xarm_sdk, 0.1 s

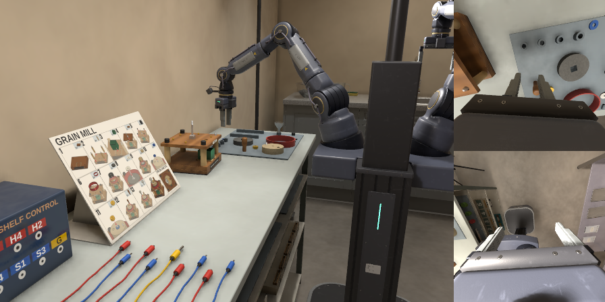R 403 -189 399, 0 0 -100, 0 -100 0, 110. L 189 673 138, 0 0 -100, 97 -23 0, 36. Base. Camera -1413 76 474, 90 33 -27, 35 -94 0
right.set_servo_cartesian([403.1, -188.8, 399.3, 179.9, 0.1, -0.1])
right.set_gripper_position(850)
left.set_servo_cartesian([189.2, 673.2, 137.9, -180.0, -0.1, 76.9])
left.set_gripper_position(278)
base.move(0.0, 0.0, 0.0)

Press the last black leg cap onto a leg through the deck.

right.set_servo_cartesian([403.1, -188.9, 399.3, 180.0, 0.0, -0.1])
left.set_servo_cartesian([231.9, 637.1, 128.9, -179.9, 0.0, 77.4])
base.move(0.1, 0.0, 0.0)
